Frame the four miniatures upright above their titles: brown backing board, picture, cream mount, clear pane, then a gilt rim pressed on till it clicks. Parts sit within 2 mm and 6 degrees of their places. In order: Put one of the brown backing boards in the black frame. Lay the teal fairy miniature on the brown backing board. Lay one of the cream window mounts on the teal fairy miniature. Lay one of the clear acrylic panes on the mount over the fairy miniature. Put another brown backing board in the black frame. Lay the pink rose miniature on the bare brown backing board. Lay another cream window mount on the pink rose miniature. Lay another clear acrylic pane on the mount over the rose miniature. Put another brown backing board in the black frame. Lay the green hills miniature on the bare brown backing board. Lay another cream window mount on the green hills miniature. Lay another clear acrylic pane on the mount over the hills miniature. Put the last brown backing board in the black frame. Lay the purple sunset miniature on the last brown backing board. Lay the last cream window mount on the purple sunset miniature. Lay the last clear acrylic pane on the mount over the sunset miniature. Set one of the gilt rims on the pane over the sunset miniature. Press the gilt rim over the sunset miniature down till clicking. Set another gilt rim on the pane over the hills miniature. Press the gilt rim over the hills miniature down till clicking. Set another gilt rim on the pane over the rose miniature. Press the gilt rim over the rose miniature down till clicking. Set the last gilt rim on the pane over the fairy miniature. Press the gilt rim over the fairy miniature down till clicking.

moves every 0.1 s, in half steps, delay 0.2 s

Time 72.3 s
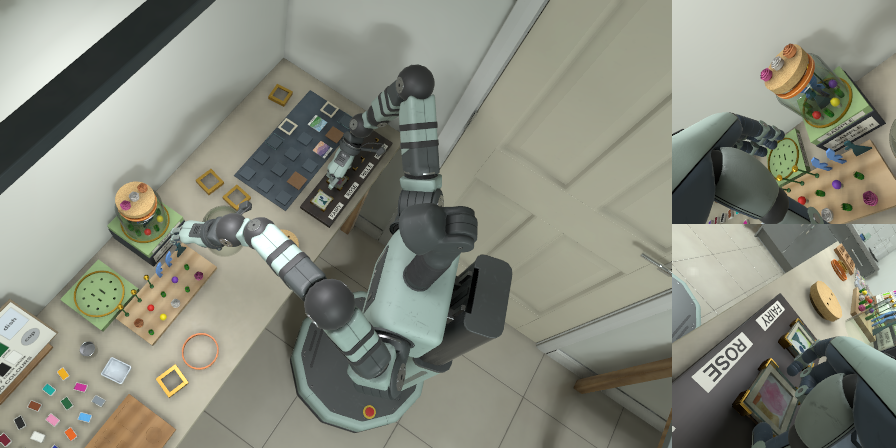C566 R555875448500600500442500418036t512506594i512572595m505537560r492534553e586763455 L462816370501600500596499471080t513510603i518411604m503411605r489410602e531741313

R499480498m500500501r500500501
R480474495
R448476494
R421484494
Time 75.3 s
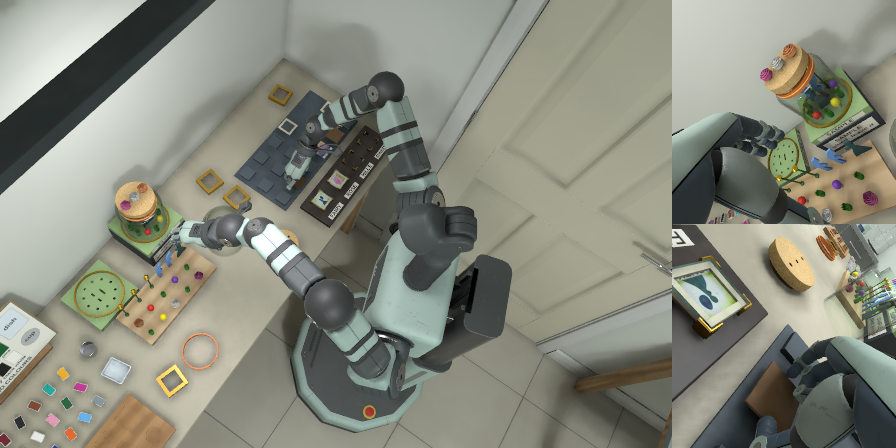C566 R523879447500600500443500418026t513512591i513565591m505537562r492534555e570772456 L462816370501600500596499471080t513510603i518411604m503411605r489410602e531741313

Rt500504499i500496499m500500497r500500498
hold
Rt500505499i501495499r500500497
Rm500500497
hold
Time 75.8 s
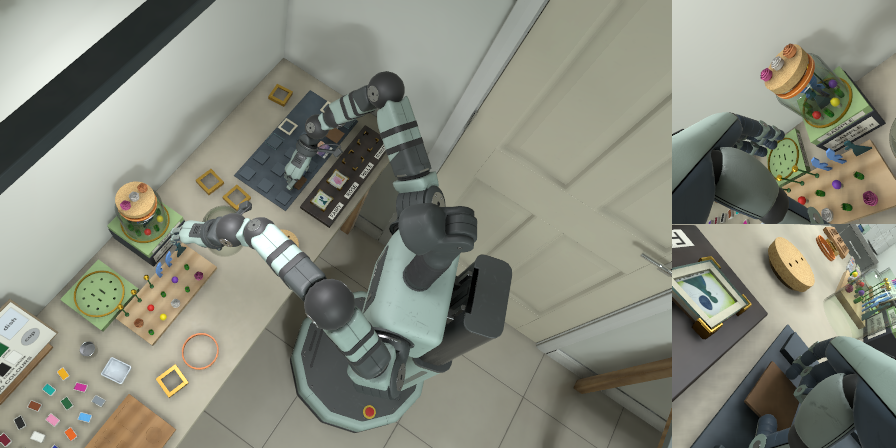C566 R523878447500600500443500418026t513512591i513565592m505537559r492534553e570772456 L462816370501600500596499471080t513510603i518411604m503411605r489410602e531741313

Rm500500497r500500498
hold
R501498498
R501488498m500501498r500501498
R504476499
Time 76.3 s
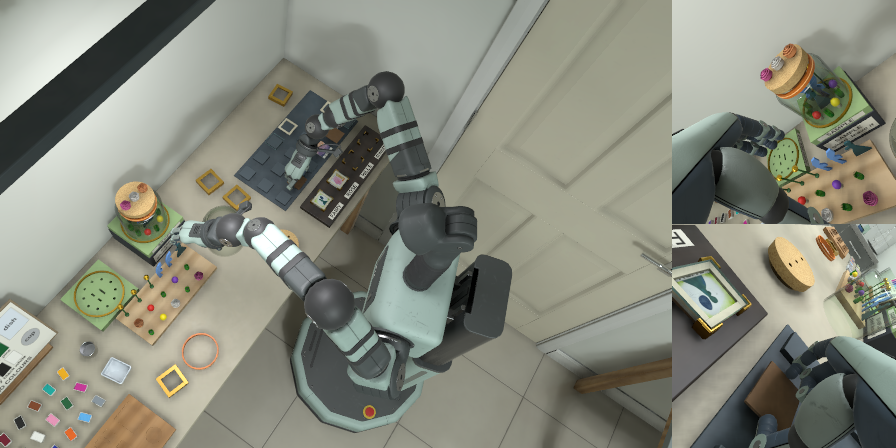C566 R523878447500600500443500418026t513512591i513565592m505537556r492534551e570772456 L462816370501600500596499471080t513510603i518411604m503411605r489410602e531741313

R521462506
R542456515
R566468527
R585488535
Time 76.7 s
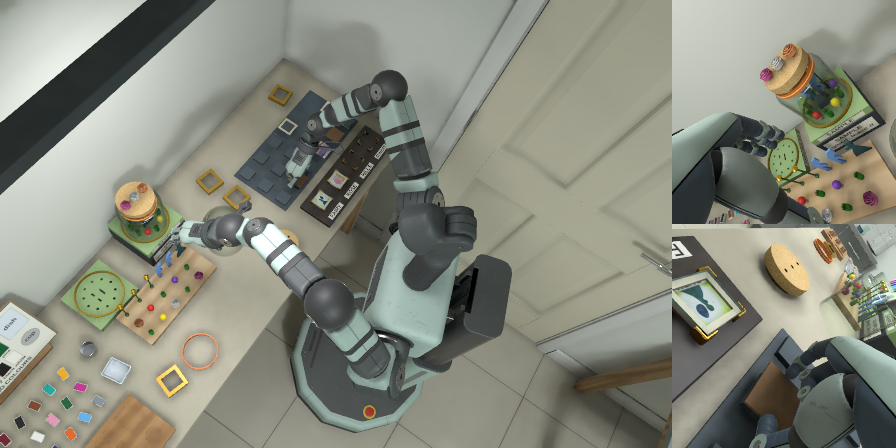C566 R526873448500600500443500418026t513512591i514565592m505538554r492535549e575766455 L461816370501600500596499471080t513510603i518411604m503411605r489410602e531741313

R593498540
R593498541500500500500
R593498540
R592500538
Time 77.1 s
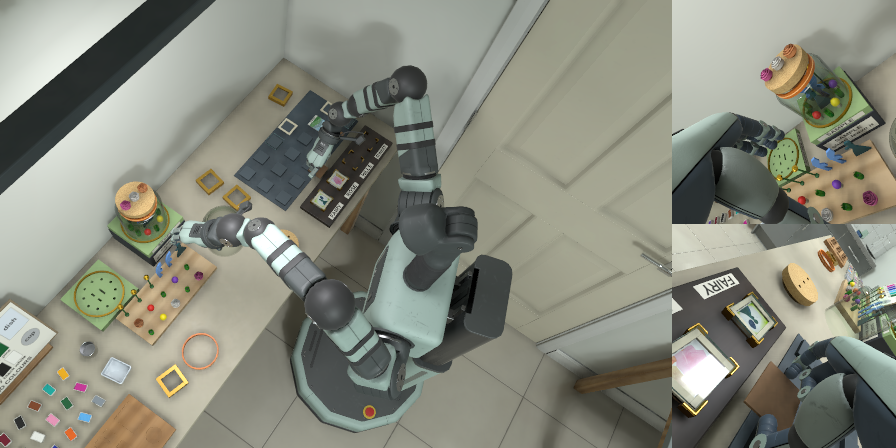C566 R543870456500600500443500418026t513512591i514565592m505538554r492535549e586763455 L462816370501600500596499471080t513510603i518411604m503411605r489410602e531741313

R585500535500502500500e522502504
R574502531e512508507
R550510521
R526514509
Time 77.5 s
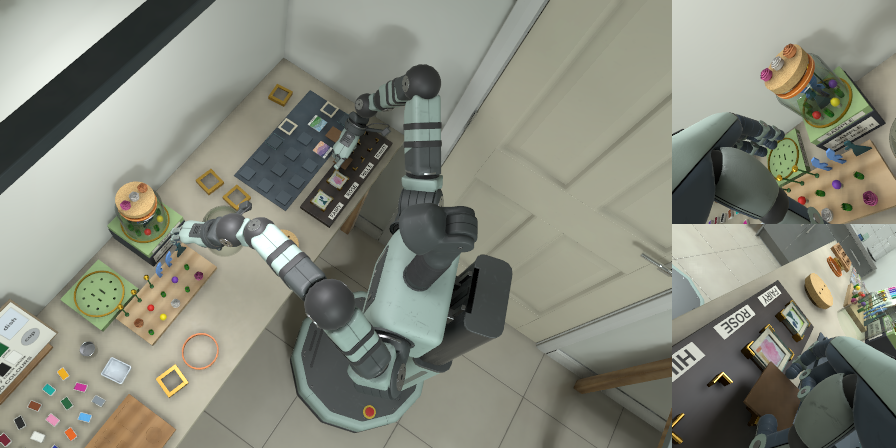C566 R562871464499600500442500418026t513512591i514565592m505538554r492535549e591763456 L462816370501600500596499471080t513510603i518411604m503411605r489410602e531741313

R509510502
hold
hold
hold
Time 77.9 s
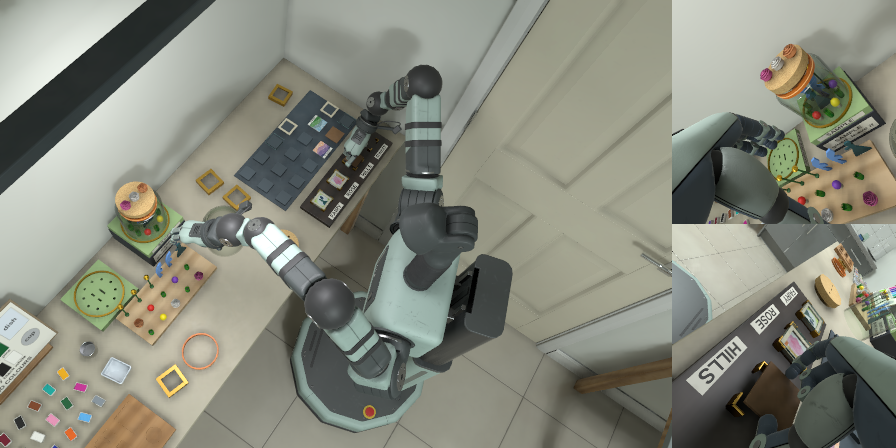C566 R567873466500600500442500418026t513512591i514565592m505538554r492535549e592765457 L462816370501600500596499471080t513510603i518411604m503411605r489410602e531741313

R501502498
R501504498501500498500
R501508498
R501508498500500500500
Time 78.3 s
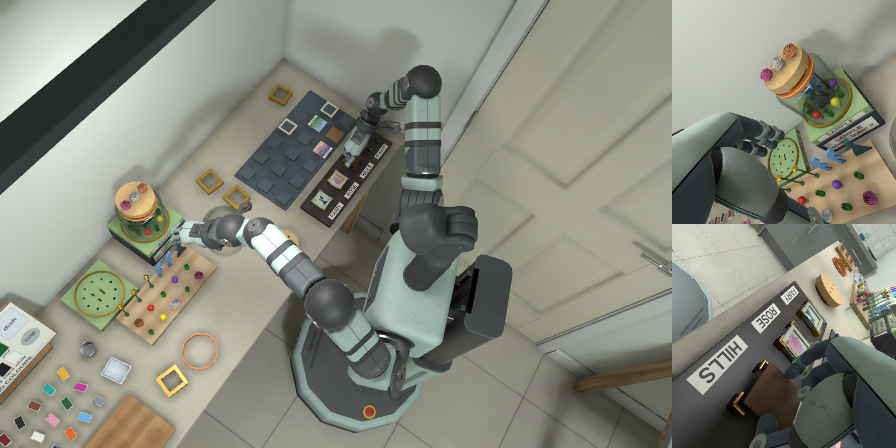C566 R567874466500600500442500418026t513512591i514565592m505538554r492535549e591765458 L462816370501600500596499471080t513510603i518411604m503411605r489410602e531741313

R501508498
R501508498
R501510498
R501508498
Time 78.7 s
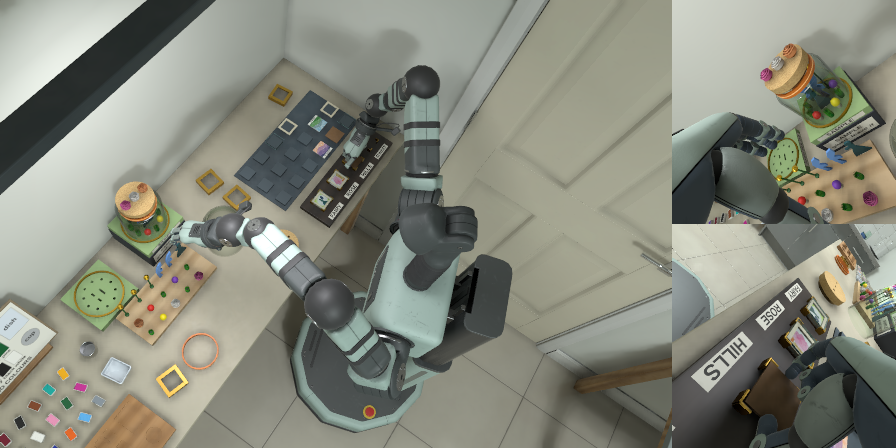C566 R567876466500600500442500418026t513512591i514565592m505538554r492535549e591767459 L462816370501600500596499471080t513510603i518411604m503411605r489410602e531741313

R501504498
hold
hold
hold
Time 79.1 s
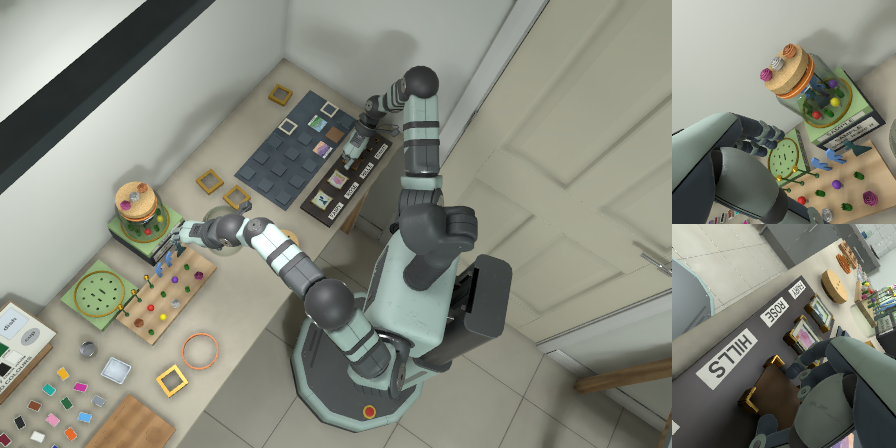C566 R567877466500600500442500418026t513512591i514565592m505538554r492535549e591768459 L462816370501600500596499471080t513510603i518411604m503411605r489410602e531741313

Rt500502499i500497499
R501496498t499500500i500499500
R501494498t500499500i500501500
R501494498t499499500
R501494498t500498500i500502500
R501492498t500495502i499505501m500499504r500499503
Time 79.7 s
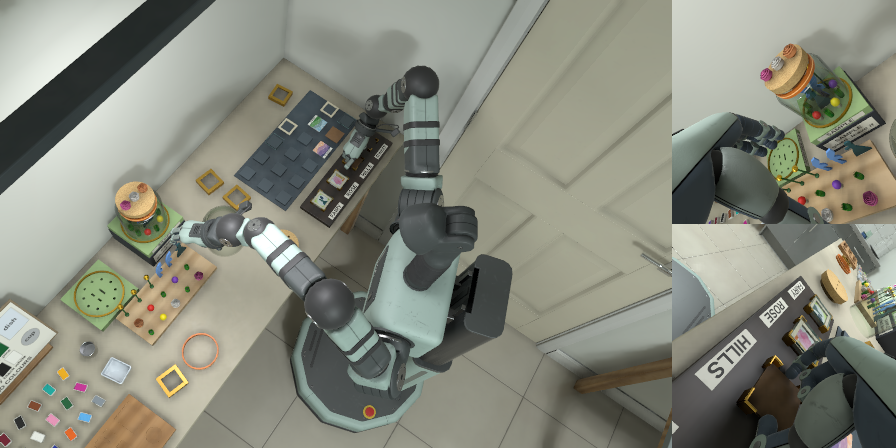C566 R567877466500600500442500418027t513512591i513566592m505538554r492535549e591767459 L462816370501600500596499471080t513510603i518411604m503411605r489410602e531741313

R501482498t500494503i499506503m500500505r500499505
R497474503t500496503m500500505
R478472525m500500504r500500503
R456476550m500499503r500500502
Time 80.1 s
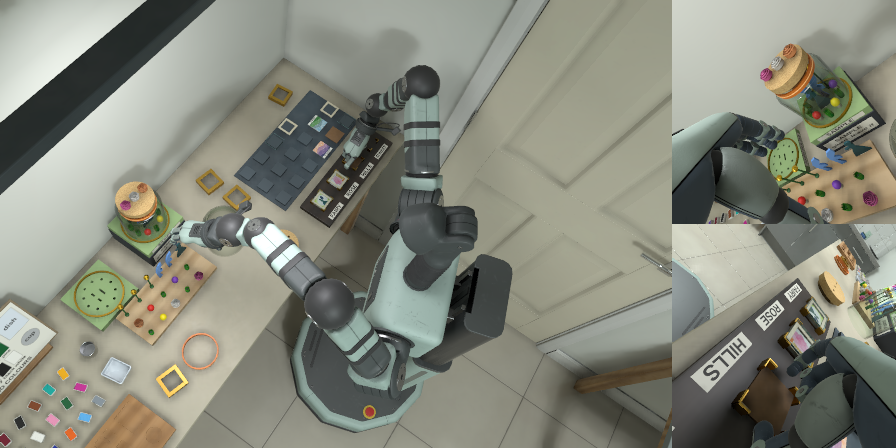C566 R567873467500600500442500418036t512506594i512572594m505537559r492534553e591765458 L462816370501600500596499471080t513510603i518411604m503411605r489410602e531741313

R441486569
R433496578500498500500m500500501
R430498581m500500501
R430498581
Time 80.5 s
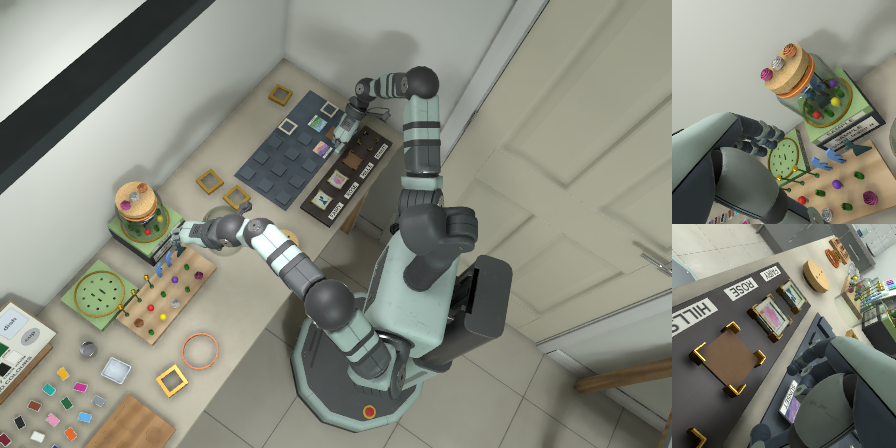C566 R555870480501600500443500418036t512506594i512572595m505536562r492534555e591772461 L462816370501600500596499471080t513510603i518411604m503411605r489410602e531741313

R435500575
R444502566502500501500
R465508544
R483514520
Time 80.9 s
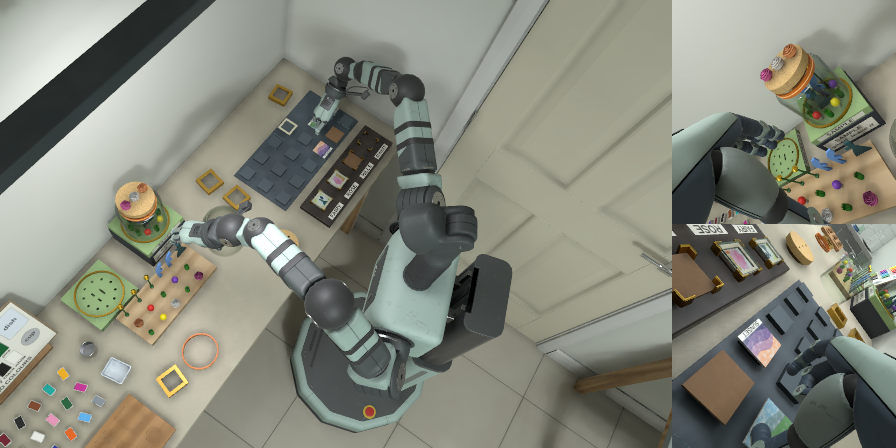C566 R541871497501600500444500417036t512506594i512572595m505536562r492534555e586789466 L462816370501600500596499471080t513510603i518411604m503411605r489410602e531741313

R495510504
R499502498
hold
hold
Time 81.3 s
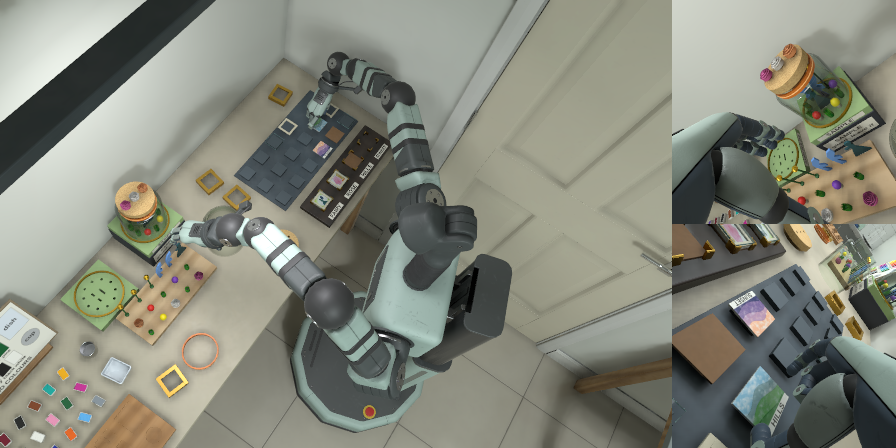C566 R539874500500600500444501417036t512506594i512572595m505536562r492534555e584794467 L462816370501600500596499471080t513510603i518411604m503411605r489410602e531741313

hold
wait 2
R502496493
hold
R501496496
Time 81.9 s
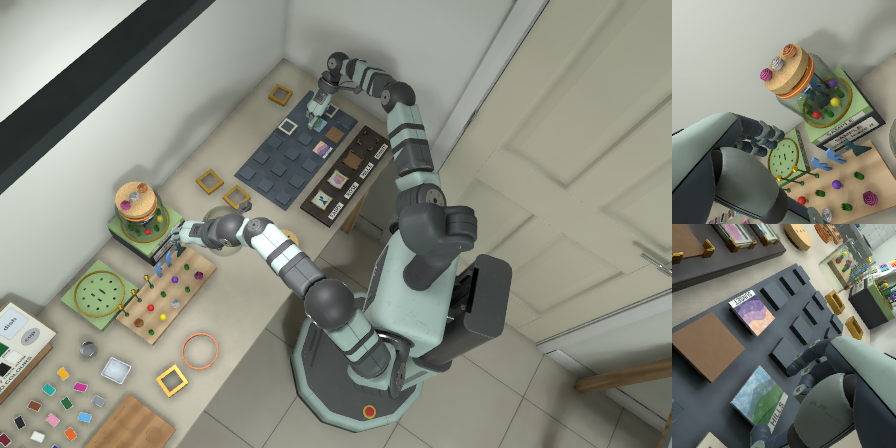C566 R539874500500600501444501417036t512506594i512572595m505536562r492534555e584794467 L462816370501600500596499471080t513510603i518411604m503411605r489410602e531741313

hold
hold
R503506497
R505516496
R505520496498500501500
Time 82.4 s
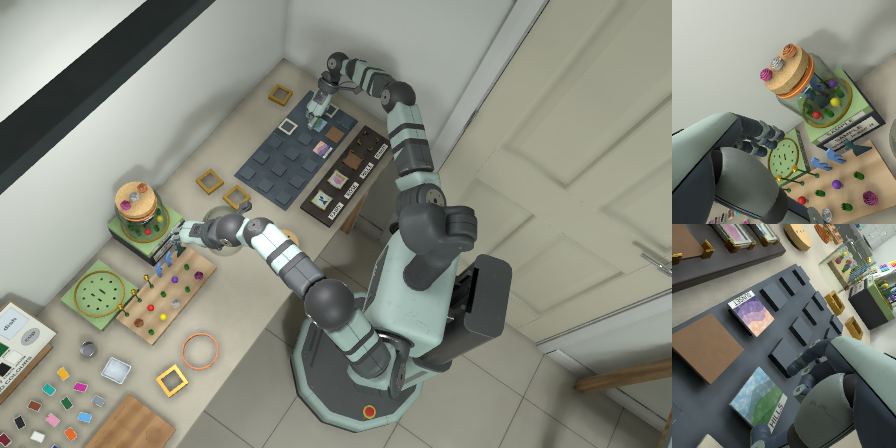C566 R539874500500600501444501417036t512506594i512572595m505536562r492534555e584794467 L462816370501600500596499471080t513510603i518411604m503411605r489410602e531741313

R503518495
R503512495
hold
hold
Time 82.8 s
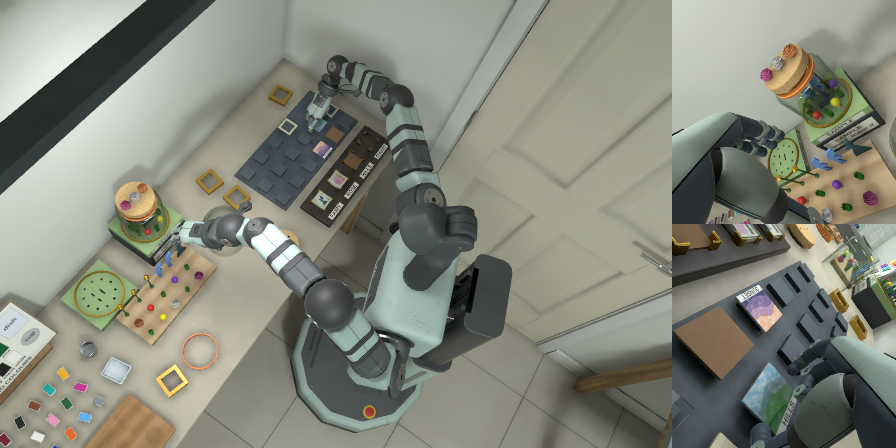C566 R539878500500600500444500417036t512506594i512572595m505536562r492534555e584798467 L462816370501600499596499471080t513510603i518411604m503411605r489410602e531741313

R501496496500502500500
hold
hold
Rt500501498i500498498
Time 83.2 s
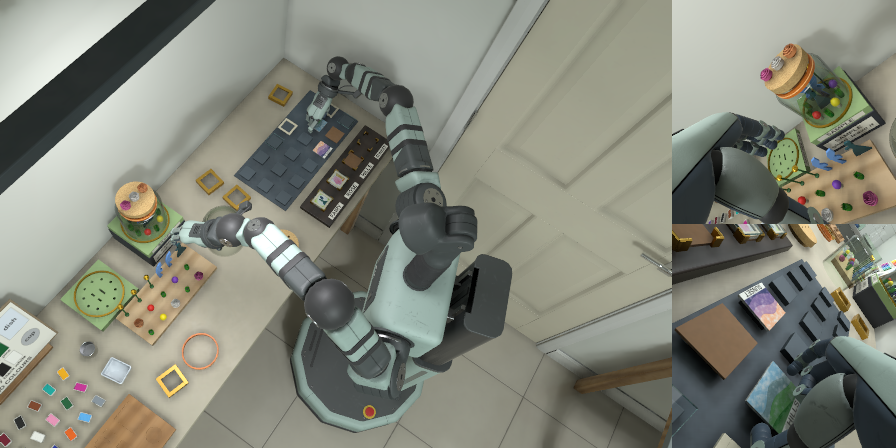C566 R539878499500600499443500418036t512506594i512572595m505536562r492534555e584798467 L462816370501600500596499471080t513510603i518411604m503411605r489410602e531741313

R503496497t500504496i500495496
Rt500504497
Rt501505498i501496499
Rt501504499i501495500
Rt501504499
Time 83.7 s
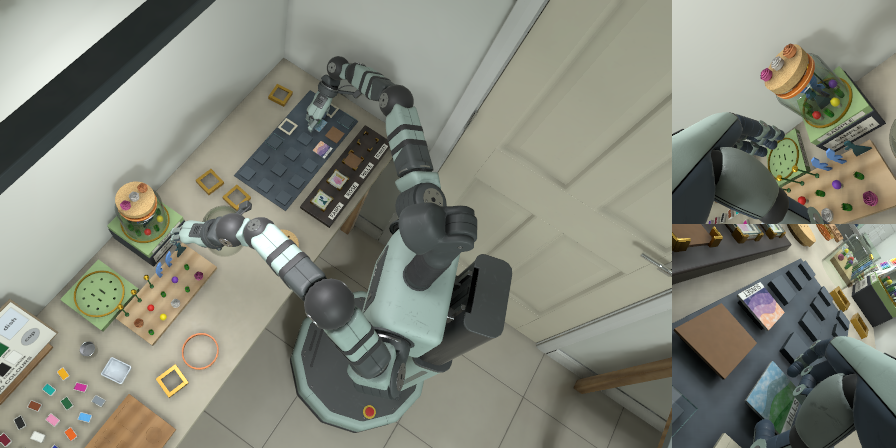C566 R539878500500600499443500418029t513510591i513568591m505536562r492534555e584798467 L462816370501600500596499471080t513510603i518411604m503411605r489410602e531741313

Rt500505500i500495500
Rt500502500i500498500
Rt500504499i501495498m500500498r500500498
Rm500500497
Rt500505499r500500497
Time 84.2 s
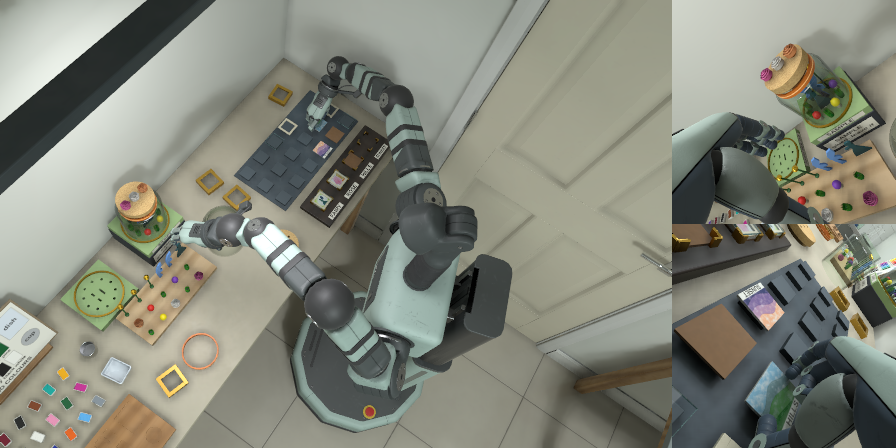C566 R539878500500600499443500418026t514513591i514565591m505537560r492534553e584798467 L462816370501600500596499471080t513510603i518411604m503411605r489410602e531741313

Rm500500497
hold
Rm500500497r500500498
hold
R501496496
R501484496m500500498r500501498
R501472496
R505466490500512500500
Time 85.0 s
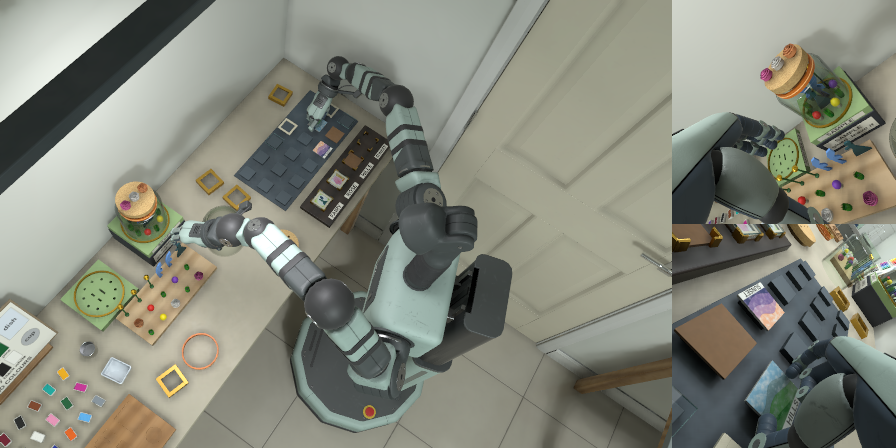C566 R539878500500600499443500418026t513513591i514565591m505537556r492534550e584797467 L462816370501600500596499471080t513510603i518411604m503411605r489410602e531741313

R511466486500526500500
R514474483500534500500
R513484482502536499500
R513492482502538499500
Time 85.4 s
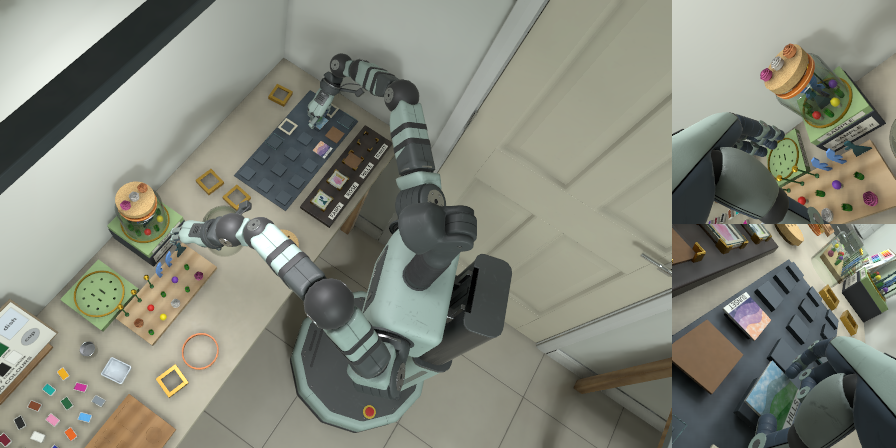C566 R540872498500600499433500425026t513513591i514565591m505537555r492535549e589788466 L462816370501600500596499471080t513510603i518411604m503411605r489410602e531741313

R514494483500540500500e538466493
R514496483500540500500
R514496483500538500500
R514496483500538500500e516472489
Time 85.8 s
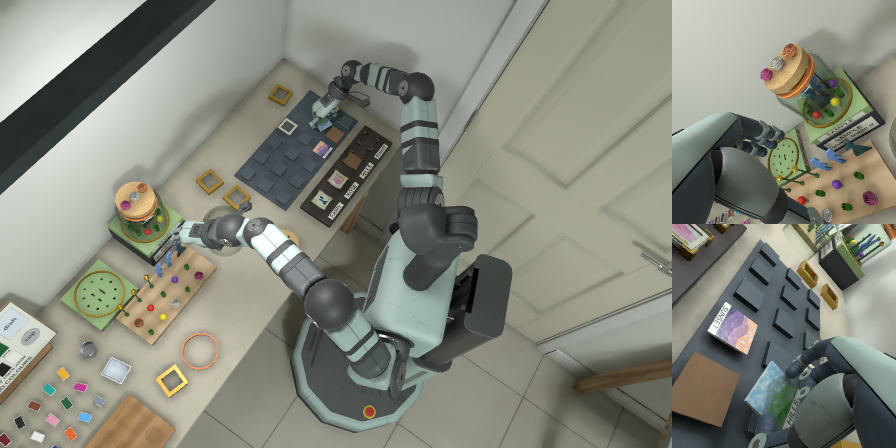C566 R543870495500600500415500447026t513513591i514565591m505537555r492535549e596779464 L462816370501600500596499471080t513510603i518411604m503411605r489410602e531741313

R514498483500538500500e500468485
R513498482502538499500e487466485
R511498482500538500500e481468485
R512498484500538500500e477470484
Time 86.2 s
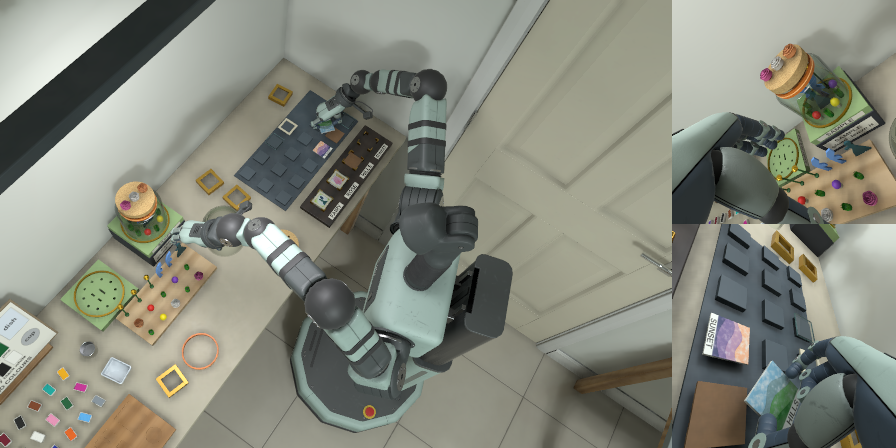C566 R545870492500600500404500474026t513513591i514565591m505537555r492535549e597771461 L462816370501600500596499471080t513510603i518411604m503411605r489410602e531741313

R514498483500538500500e470474484
R514498483500538500500e472474483
R514498483500538500500e473478485
R514498483500538500500e473480485
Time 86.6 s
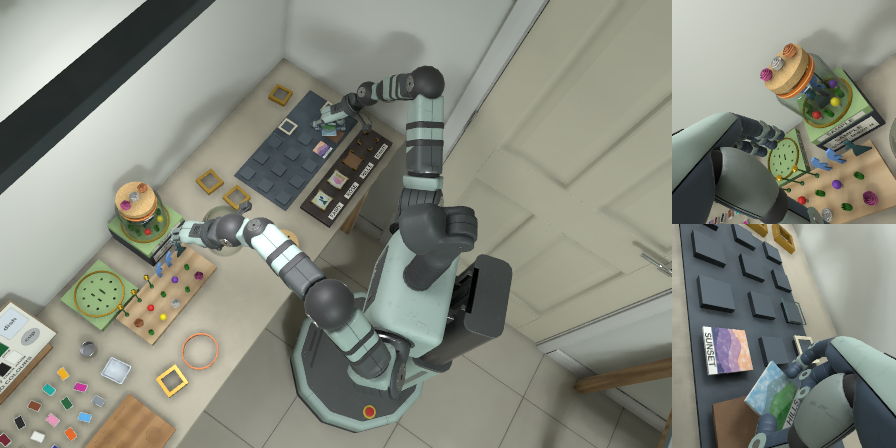C566 R548870489500600500400500502026t513513591i514565591m505537555r492535549e592765457 L462816370501600499596499471080t513510603i518411604m503411605r489410602e531741313

R514498483500538500500e479482485
R514498483502538499500e472484483
R514498483502540499500e470484484
R512498484500540500500
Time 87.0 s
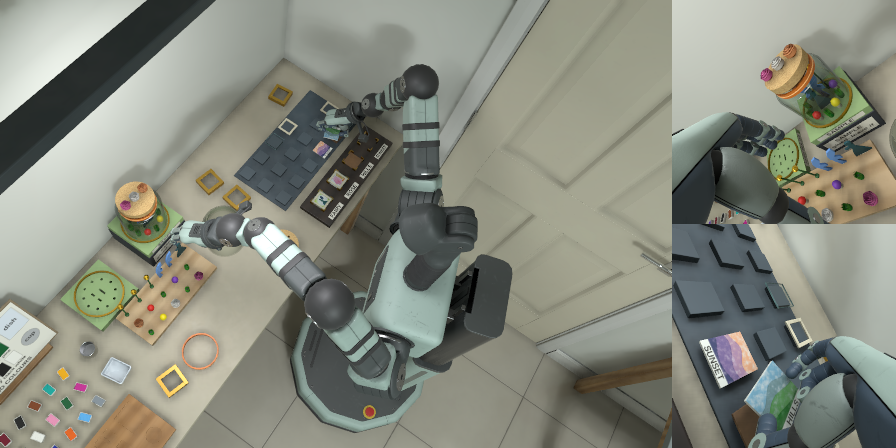C566 R550870486500600500405500530026t513513591i514565591m505537555r492535549e587761454 L462816370501600500596499471080t513510603i518411604m503411605r489410602e531741313

R512498484500538500500
R514498483500538500500
R514498483500538500500
R514498483500538500500
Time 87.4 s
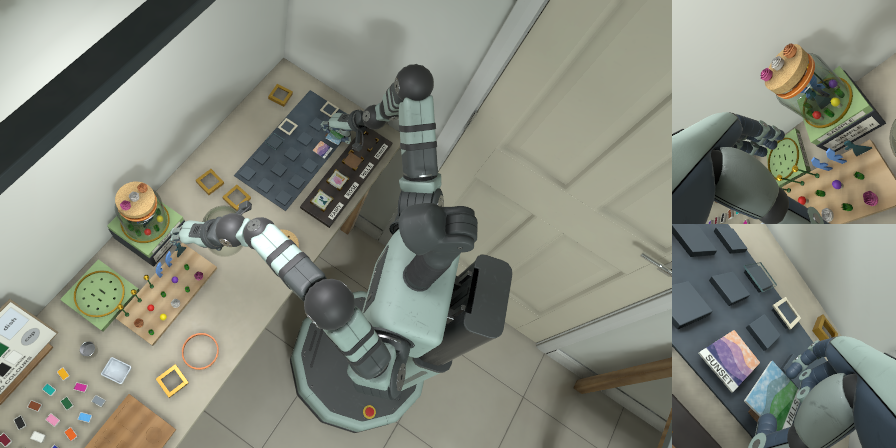C566 R553870483500600500417500556026t513513591i514565591m505537555r492535549e583757451 L462816370501600500596499471080t513510603i518411604m503411605r489410602e531741313

R511498482502538499500
R511498482501538498500
R514498483500538500500
R514498483500540500500
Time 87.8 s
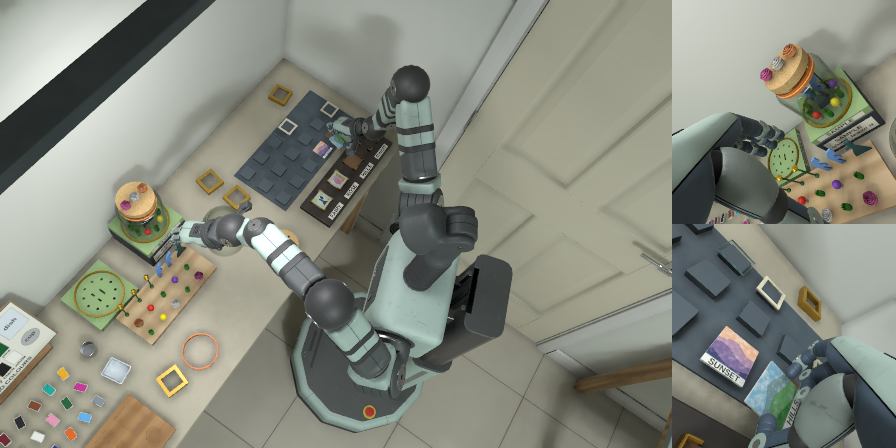C566 R555870480500600500436500577026t513513591i514565591m505537555r492535549e578755447 L462816370501600499596499471080t513510603i518411604m503411605r489410602e531741313

R514498483500540500500
R512498484500538500500
R512498484500538500500
R514498483500540500500
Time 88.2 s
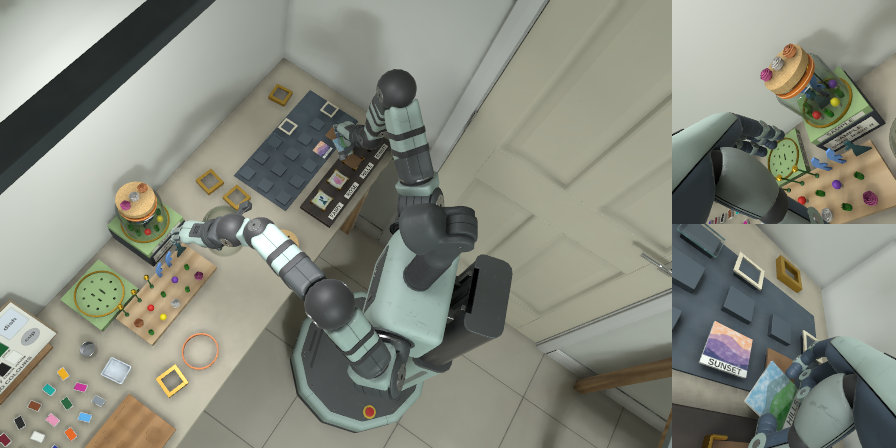C566 R558870477500600500461500592026t513513591i514565591m505537555r492535549e568754441 L462816370501600500596499471080t513510603i518411604m503411605r489410602e531741313

R514498483500540500500
R514498483502540499500
R514498483502540499500
R514498483500540500500
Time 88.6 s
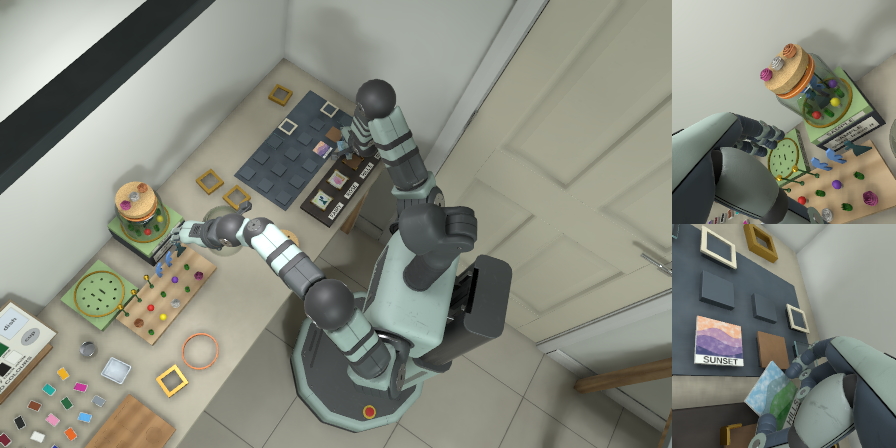C566 R560870474500600500488500599026t513513591i514565591m505537555r492535549e555755432 L462816370501600500596499471080t513510603i518411604m503411605r489410602e531741313

R513498486500540500500
R513498486500540500500
R514500483500540500500
R514500483501540502500
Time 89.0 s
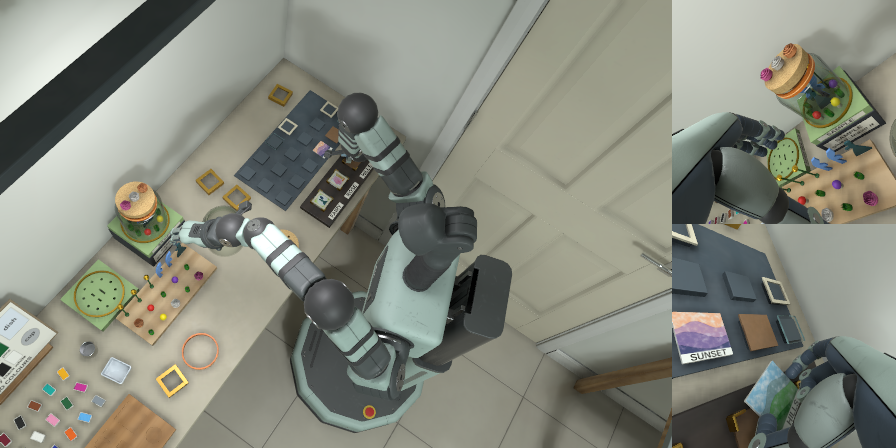C566 R563870471501600500517500598026t513513591i514565591m505537555r492535549e548757425 L462816370501600500596499471080t513510603i518411604m503411605r489410602e531741313

R512500484502538499500
R513502486502536499500
R511504486500532500500
R507508490500522500500
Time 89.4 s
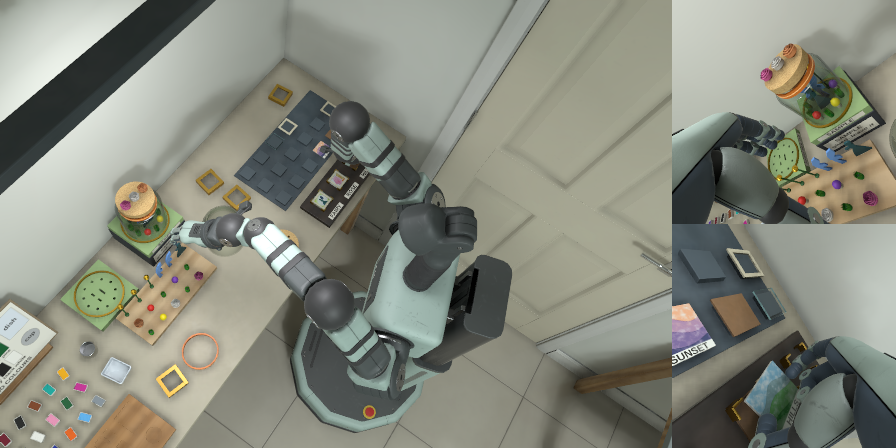C566 R565871468501600500544499590026t513513591i514565591m505537555r492535549e544759421 L462816370501600500596499471080t513510603i518411604m503411605r489410602e531741313

R505510494500512500500
R503508497
hold
hold
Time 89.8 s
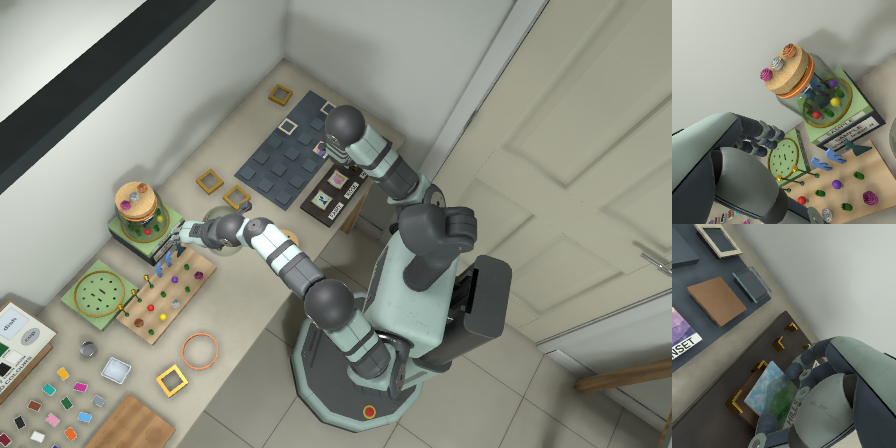C566 R567873466500600500557500582026t513513591i514565591m505537555r492535549e543761422 L462816370501600500596499471080t513510603i518411604m503411605r489410602e531741313

hold
hold
hold
R502498499
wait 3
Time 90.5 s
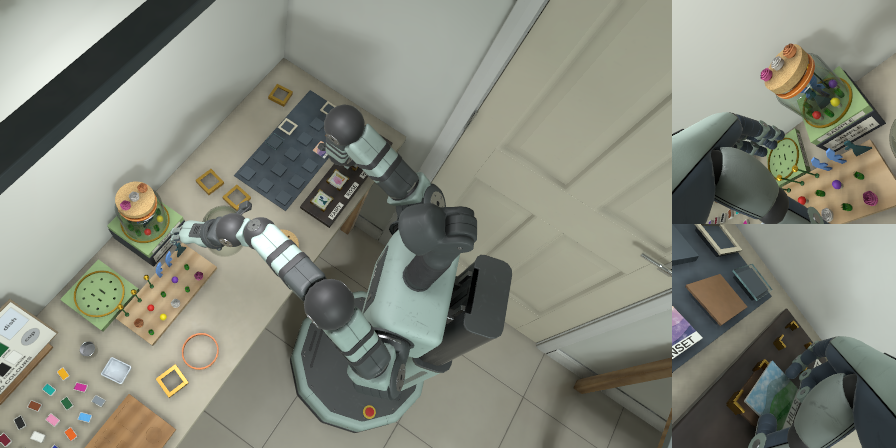C566 R567873467500600500557500582026t513513591i514565591m505537555r492535549e543761422 L462816370501600500596499471080t513510603i518411604m503411605r489410602e531741313

R502502499501502502500
R502506499
R502510499
R501512498
R501512498
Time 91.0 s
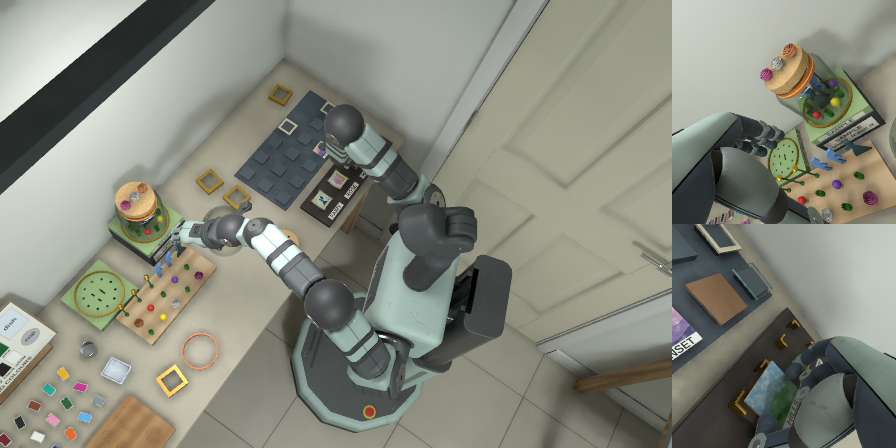C566 R567874467500600500558500582026t513513591i514565591m505537555r492535549e542762423 L462816370501600500596499471080t513510603i518411604m503411605r489410602e531741313

R501510498i500495500m500501499r500501499
R501506498
hold
hold
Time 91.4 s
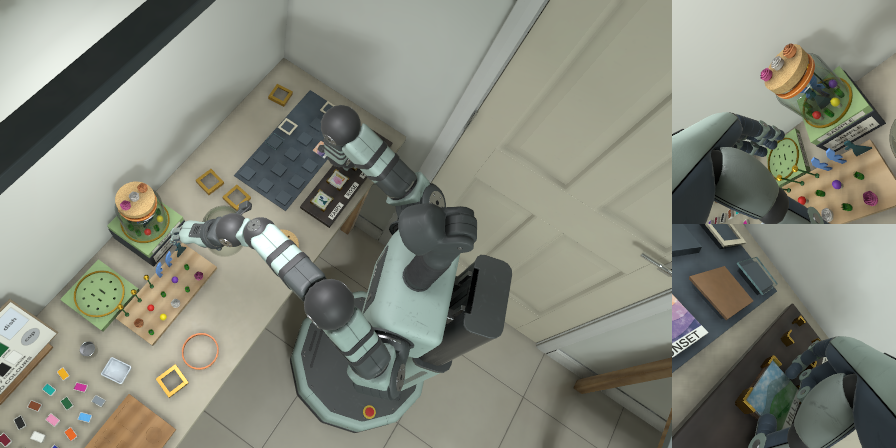C566 R567877467500600500558500582026t513513591i514565592m505537554r492536548e541765424 L462816370501600500596499471080t513510603i518411604m503411605r489410602e531741313

Rt500503499i500496499
Rt500501500i500499500
Rt500499500i500501500
hold
Rt500498500i500502500
Rt500496501i500504500m500499503r500499503
